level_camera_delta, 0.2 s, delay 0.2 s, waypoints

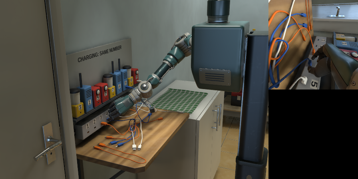R -132 557 1345, -70 64 32, -44 -4 -90, 13, tips 15 27 124, 16 67 125, 6 43 74, -10 40 66, -21 39 59. Base. Camera 625, -1 29 96, 100 3 0

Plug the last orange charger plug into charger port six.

R512489493500501499501t500500500i500500500m500500500r500500500l501500499 B500500501
